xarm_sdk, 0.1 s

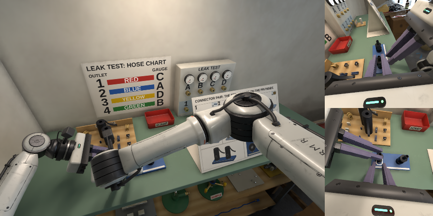R 503 36 66, 56 -2 -83, -3 -100 0, 24. L 544 44 83, 5 -85 -52, -100 -5 -1, 16. Base. Camera 156 -21 553, 80 -19 -56, -23 -97 0
right.set_servo_cartesian([503.3, 36.2, 66.4, 179.7, -33.8, -1.3])
right.set_gripper_position(162)
left.set_servo_cartesian([544.5, 44.3, 82.5, -179.3, -58.9, -87.7])
left.set_gripper_position(108)
base.move(0.0, 0.0, 0.0)

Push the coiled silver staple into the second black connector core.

right.set_servo_cartesian([503.2, 36.3, 66.4, 179.7, -33.8, -1.3])
right.set_gripper_position(121)
left.set_servo_cartesian([544.5, 40.1, 82.5, -179.4, -58.9, -87.7])
